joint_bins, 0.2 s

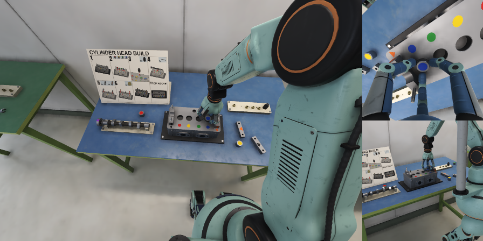R joints -14 27 114 -3 33 -13, 412 105 114, -3 0 -100, 87 49 -3, 32, tips 0 -25 147, 21 11 146, -20 11 146. Torso joints 283. Base. Camera 38 215 736, 49 3 -87, 7 -100 0

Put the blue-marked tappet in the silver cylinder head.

129 117 122 129 145 130 74 128 127 128 129 129 128 127 129 128 128 128 128 128
